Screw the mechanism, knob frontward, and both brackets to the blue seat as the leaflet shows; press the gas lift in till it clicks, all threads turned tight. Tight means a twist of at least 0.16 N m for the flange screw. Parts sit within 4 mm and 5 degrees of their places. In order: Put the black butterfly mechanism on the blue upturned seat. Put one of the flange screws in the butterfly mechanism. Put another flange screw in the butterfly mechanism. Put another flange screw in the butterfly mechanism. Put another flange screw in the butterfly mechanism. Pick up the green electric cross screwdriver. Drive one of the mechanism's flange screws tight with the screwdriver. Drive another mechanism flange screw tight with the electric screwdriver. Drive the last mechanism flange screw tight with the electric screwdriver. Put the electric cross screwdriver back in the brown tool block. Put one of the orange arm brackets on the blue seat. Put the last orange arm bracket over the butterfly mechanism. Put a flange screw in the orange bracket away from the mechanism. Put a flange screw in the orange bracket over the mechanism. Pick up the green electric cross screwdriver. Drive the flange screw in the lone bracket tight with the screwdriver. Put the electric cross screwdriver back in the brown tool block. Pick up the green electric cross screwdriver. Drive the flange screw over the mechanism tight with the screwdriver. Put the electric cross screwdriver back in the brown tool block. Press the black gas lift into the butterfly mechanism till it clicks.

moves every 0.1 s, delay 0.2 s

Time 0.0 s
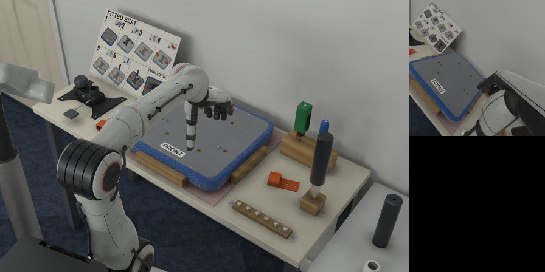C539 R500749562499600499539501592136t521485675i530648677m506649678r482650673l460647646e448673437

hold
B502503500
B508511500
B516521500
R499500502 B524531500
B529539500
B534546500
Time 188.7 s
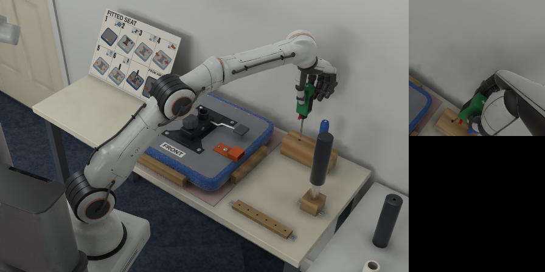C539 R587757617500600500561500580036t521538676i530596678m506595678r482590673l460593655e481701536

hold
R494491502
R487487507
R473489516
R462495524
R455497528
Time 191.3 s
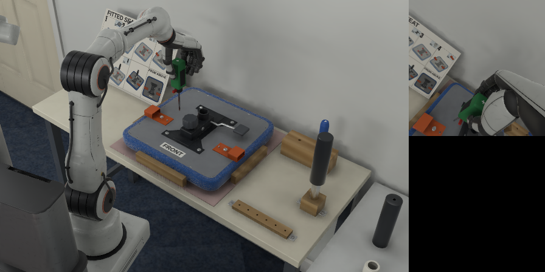C539 R470754649499600502561499579036t521538676i530596678m506595678r482590673l460593655e428673519

R484509498
R495507499
hold
R501498499
hold
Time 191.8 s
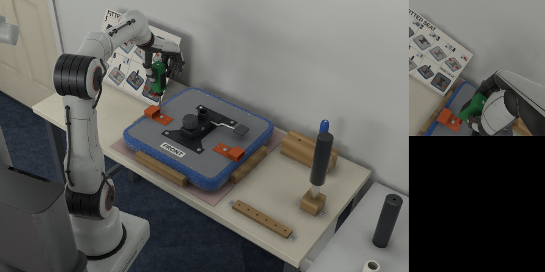C539 R461757648498600501561500579036t521538676i530596678m506595678r482589673l460593655e426673517

hold
hold
R501498498
R502498498
hold
Rt504531490m500488495
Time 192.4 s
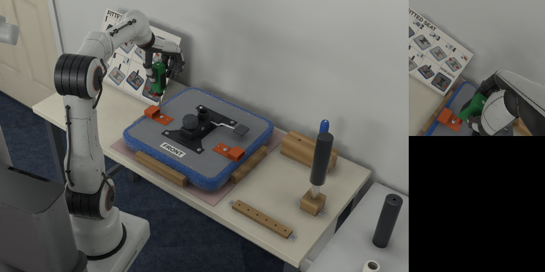C539 R461757648498600501561501579036t521538676i530596678m506595678r482589673l460593655e427673517

hold
hold
R500502499
R501505499500500499500
R501506499
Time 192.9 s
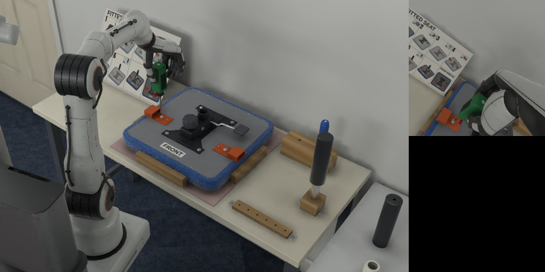C539 R461757648498600501561500579036t522538676i530596678m506595677r482589673l460593655e427673518

R500504499
R500504499
R500506498
hold
hold
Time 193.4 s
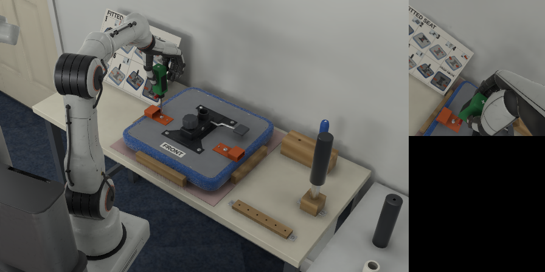C539 R462759648499600501561500579036t522539676i530596678m506595677r482589673l460593655e427673518

hold
hold
R501505499
hold
hold
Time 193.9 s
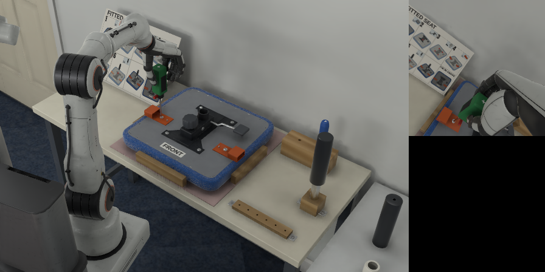C539 R461760648499600501561500579036t522539676i530596678m506595677r482589673l460593655e427673518

hold
hold
hold
hold
hold
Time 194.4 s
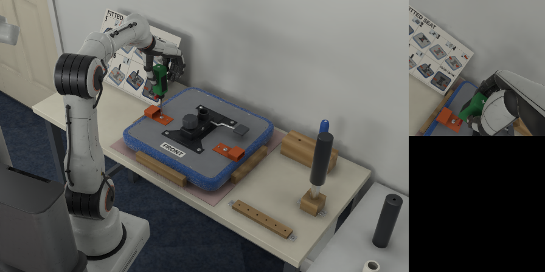C539 R462760648499600501561500579036t522539676i530596678m506595677r482589673l460593655e427673518

hold
hold
hold
R500504498
hold
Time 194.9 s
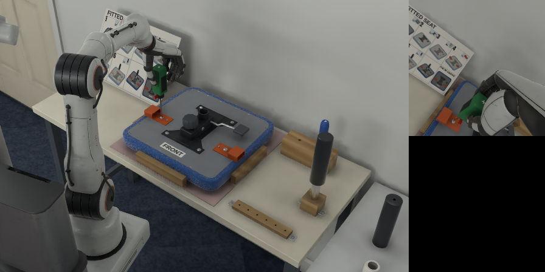C539 R462760648499600501561500579036t522539676i530596678m506595677r482589673l460593655e427673518

hold
hold
R500505499
hold
hold
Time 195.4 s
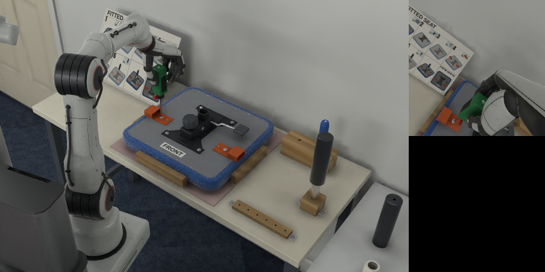C539 R461760648499600501561500579036t522539676i530596678m506595677r482589673l460593655e427673518

hold
hold
hold
hold
hold
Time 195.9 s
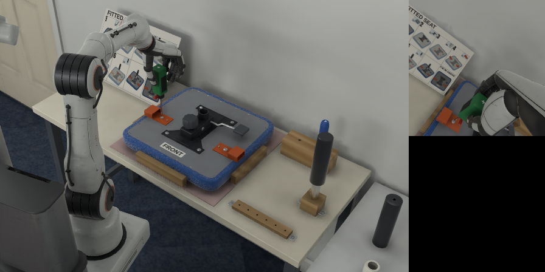C539 R462760648499600501561500579036t522539676i530596678m506595677r482589673l460593655e427673518

hold
hold
hold
R501504498
R501504498
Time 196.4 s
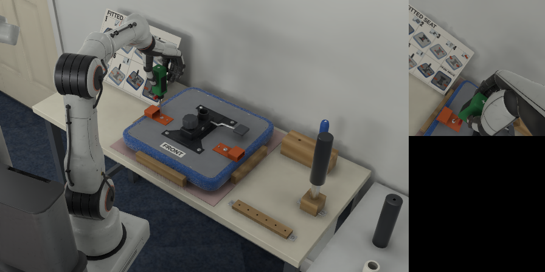C539 R461760648498600501561500579036t522539676i530596678m506595677r482589673l460593655e427673518

hold
hold
hold
R500504499
hold
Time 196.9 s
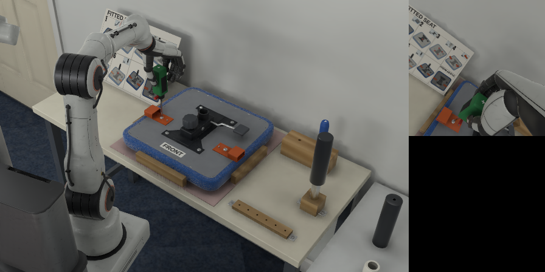C539 R462760648499600501561500579036t522539676i530596678m506595677r482589673l460593655e427673518

hold
hold
R501504498
hold
hold
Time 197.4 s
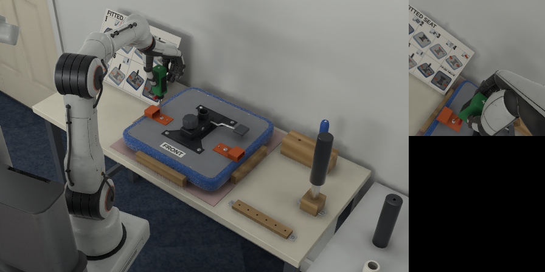C539 R461761648498600501561500579036t522539676i530596678m506595677r482589673l460593655e427673519

hold
hold
hold
Rt502531490i498479494
hold
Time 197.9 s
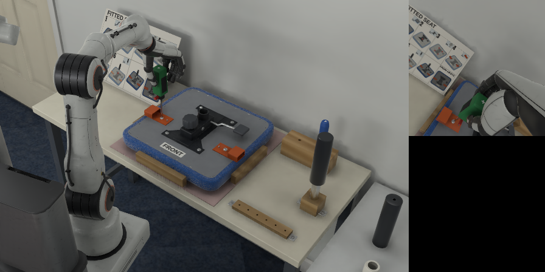C539 R462761648499600501561500579036t522539676i530596678m506595677r482589673l460593655e427673518

hold
hold
hold
hold
hold
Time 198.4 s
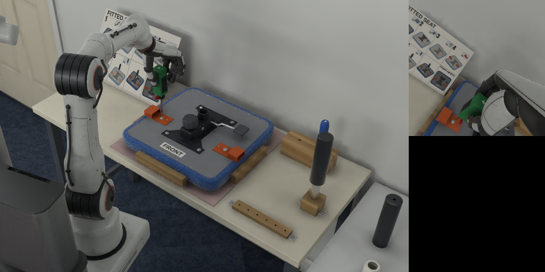C539 R462761648499600502561499579036t522539676i529596678m506595677r482589673l460593655e427673518

hold
hold
hold
hold
hold
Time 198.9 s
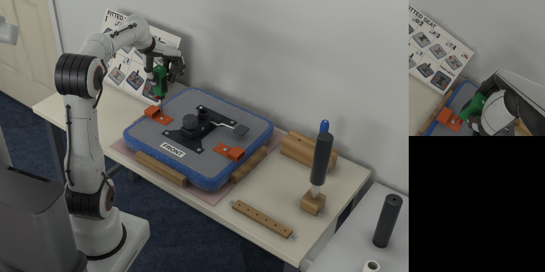C539 R462761648499600501561500579036t522539676i529596678m506595677r482589673l460593655e427673518

hold
hold
hold
hold
hold
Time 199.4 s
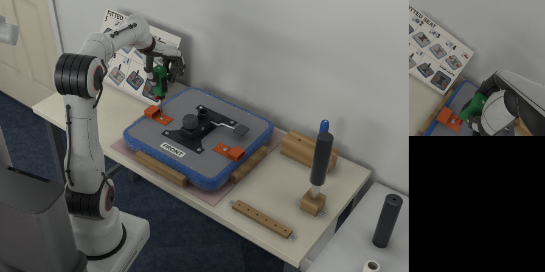C539 R462761648499600501561500579036t521539676i529596678m506595677r482589673l460593655e427673518

hold
hold
hold
hold
Rt502530491i500479494m501488496
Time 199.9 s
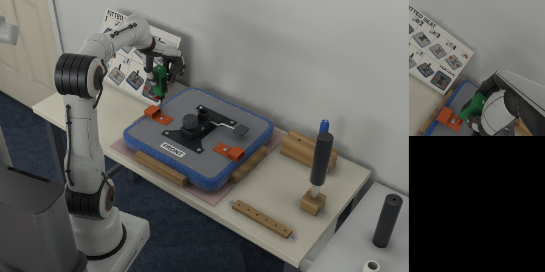C539 R462761648499600501561500579036t522539676i529596678m506595677r482589673l460593655e427673518

hold
hold
hold
hold
hold
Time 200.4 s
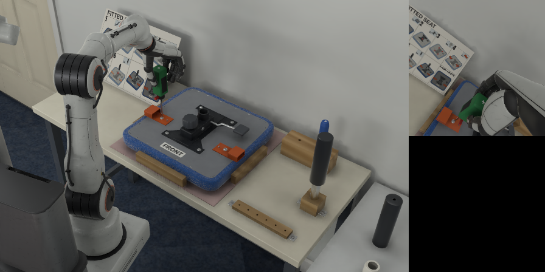C539 R462761648499600501561500579036t521538676i530595678m506595677r482589673l460593655e427673518

hold
hold
hold
hold
hold
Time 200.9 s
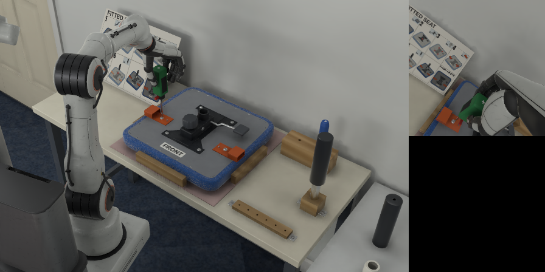C539 R462761648499600501561500579036t521538676i530595678m506595677r482589673l460593655e427673518

hold
hold
hold
hold
hold
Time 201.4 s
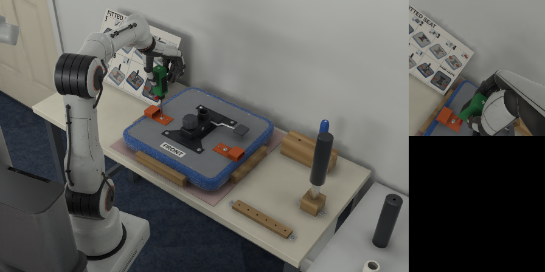C539 R462761648499600501561500579036t521538676i530595678m506595677r482589673l460593655e427673518

hold
hold
hold
hold
hold
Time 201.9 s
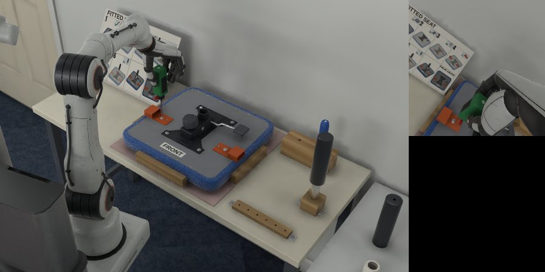C539 R462761648499600501561500579036t521538676i530595678m506595677r482589673l460593655e427673518

hold
hold
hold
hold
hold
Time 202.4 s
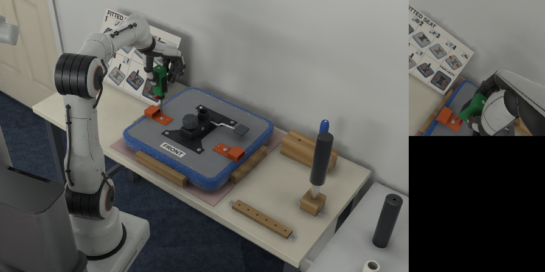C539 R462761648499600501561500579036t521538676i530595678m506595677r482589673l460593655e427673518

hold
hold
hold
hold
hold
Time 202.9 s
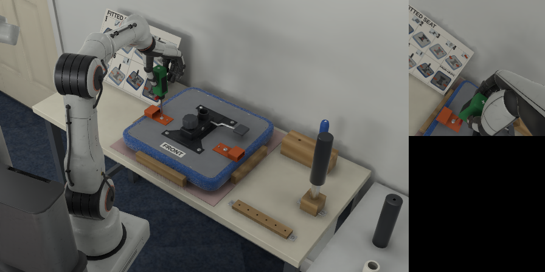C539 R462761648499600501561500579036t521538676i530595678m506595677r482589673l460593655e427673518

hold
hold
R500504499
hold
hold
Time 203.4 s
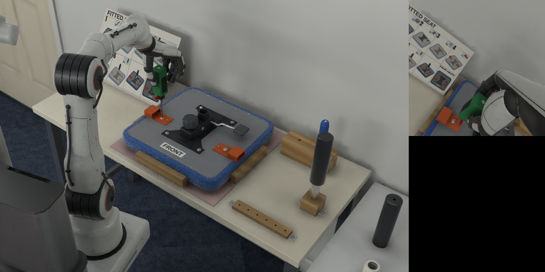C539 R462761648499600501561500579036t521538676i530595678m506595677r482589673l460593655e427673518

hold
hold
hold
hold
hold
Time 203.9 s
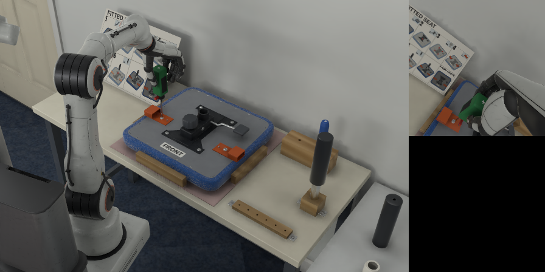C539 R462761648499600501561500579036t521538676i530595678m506595677r482589673l460593655e427673518

hold
hold
hold
hold
hold
